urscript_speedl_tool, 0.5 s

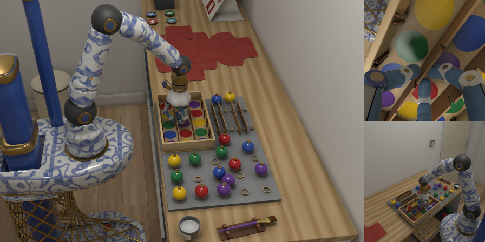R -19 1135 1419, -6 100 1, 99 6 15, 11, tips 0 -15 146, 12 7 145, -11 6 146. Base. Camera 1191, 0 63 78, 100 0 0

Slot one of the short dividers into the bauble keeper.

speedl(in_tool([0.015, 0.031, -0.071, 0.00, 0.00, 0.00]), a=5)
rq_move(200)
set_thumb([0.000, -0.017, 0.001])
set_index([0.015, 0.010, 0.004])
set_middle([-0.017, 0.010, 0.002])
set_base([0.000, 0.000, 0.000])
